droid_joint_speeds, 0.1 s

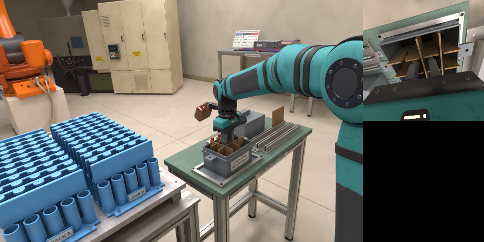R joints 50 4 107 0 70 -27, 458 -472 66, 0 0 -100, 38 92 0, 24. Camera 211 358 536, 43 -82 -38, -90 -44 -8

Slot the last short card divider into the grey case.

[0.00, -0.04, -0.13, 0.00, 0.17, 0.00, 0.78]
